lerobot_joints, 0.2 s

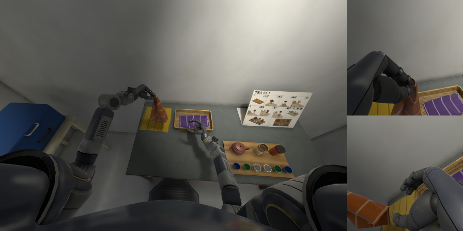R joints -18 -6 21 65 121 -42 -45, 481 -82 202, 35 93 -13, 94 -35 2, 45, tips 15 17 124, 24 77 125, 7 77 125, -10 40 66, -22 40 59. L joints 63 33 -68 101 55 -53 25, 546 139 389, 17 -66 -73, -98 -6 -18, 0, tips 15 -40 125, 23 -49 125, 6 -49 126, -10 -43 56, -22 -42 51. Torso joints 779. Base. Head 3 56. Camera 102 4 870, 56 3 -83, 5 -100 0
{"right_j1.pos": -17.7, "right_j2.pos": -5.6, "right_j3.pos": 20.7, "right_j4.pos": 65.3, "right_j5.pos": 121.0, "right_j6.pos": -42.1, "right_j7.pos": -45.4, "right_grip.pos": 47, "right_thumb_x.pos": 15.3, "right_thumb_y.pos": 17.0, "right_thumb_z.pos": 124.4, "right_index_x.pos": 23.6, "right_index_y.pos": 76.8, "right_index_z.pos": 125.2, "right_middle_x.pos": 6.5, "right_middle_y.pos": 77.0, "right_middle_z.pos": 125.2, "right_ring_x.pos": -10.0, "right_ring_y.pos": 40.1, "right_ring_z.pos": 66.2, "right_little_x.pos": -21.6, "right_little_y.pos": 39.5, "right_little_z.pos": 59.1, "left_j1.pos": 62.6, "left_j2.pos": 33.2, "left_j3.pos": -67.7, "left_j4.pos": 100.8, "left_j5.pos": 54.8, "left_j6.pos": -52.9, "left_j7.pos": 25.4, "left_grip.pos": 0, "left_thumb_x.pos": 15.2, "left_thumb_y.pos": -40.5, "left_thumb_z.pos": 125.0, "left_index_x.pos": 23.3, "left_index_y.pos": -49.5, "left_index_z.pos": 125.5, "left_middle_x.pos": 5.6, "left_middle_y.pos": -48.7, "left_middle_z.pos": 125.9, "left_ring_x.pos": -10.1, "left_ring_y.pos": -43.4, "left_ring_z.pos": 55.7, "left_little_x.pos": -21.9, "left_little_y.pos": -42.0, "left_little_z.pos": 51.0, "t1.pos": 779.5, "forward.pos": 0.0, "left.pos": 0.0, "turn_left.pos": 0.0, "pan.pos": 2.9, "tilt.pos": 55.9}

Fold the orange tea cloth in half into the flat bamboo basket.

{"right_j1.pos": -17.0, "right_j2.pos": -4.8, "right_j3.pos": 20.8, "right_j4.pos": 61.7, "right_j5.pos": 123.6, "right_j6.pos": -45.0, "right_j7.pos": -47.2, "right_grip.pos": 47, "right_thumb_x.pos": 15.2, "right_thumb_y.pos": 17.1, "right_thumb_z.pos": 124.4, "right_index_x.pos": 23.6, "right_index_y.pos": 76.9, "right_index_z.pos": 124.9, "right_middle_x.pos": 6.5, "right_middle_y.pos": 77.1, "right_middle_z.pos": 125.1, "right_ring_x.pos": -10.1, "right_ring_y.pos": 40.3, "right_ring_z.pos": 65.6, "right_little_x.pos": -21.3, "right_little_y.pos": 39.4, "right_little_z.pos": 58.4, "left_j1.pos": 60.0, "left_j2.pos": 36.7, "left_j3.pos": -68.2, "left_j4.pos": 103.0, "left_j5.pos": 49.5, "left_j6.pos": -56.4, "left_j7.pos": 27.7, "left_grip.pos": 0, "left_thumb_x.pos": 17.4, "left_thumb_y.pos": -64.4, "left_thumb_z.pos": 114.9, "left_index_x.pos": 20.0, "left_index_y.pos": -37.7, "left_index_z.pos": 120.5, "left_middle_x.pos": 4.9, "left_middle_y.pos": -36.6, "left_middle_z.pos": 118.8, "left_ring_x.pos": -10.2, "left_ring_y.pos": -43.7, "left_ring_z.pos": 55.4, "left_little_x.pos": -21.2, "left_little_y.pos": -41.3, "left_little_z.pos": 50.7, "t1.pos": 779.6, "forward.pos": 0.0, "left.pos": 0.0, "turn_left.pos": 0.0, "pan.pos": 2.8, "tilt.pos": 55.9}
